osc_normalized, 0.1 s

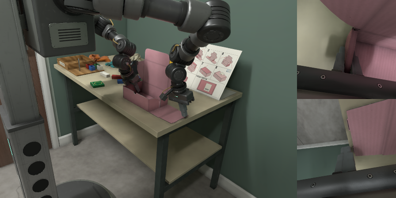R 490 -297 37, 26 -13 -96, -4 99 -14, 0. L 495 76 29, 51 2 -86, 4 -100 0, 9. Base. Camera -215 -874 521, 58 69 -42, 77 -63 3

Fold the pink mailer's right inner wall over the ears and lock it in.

[0.006, 0.002, -0.034, 0.000, 0.000, 0.000, 1.00, 0.000, 0.000, 0.000, 0.000, 0.000, 0.000, 0.86, 0.000, 0.000, 0.000]
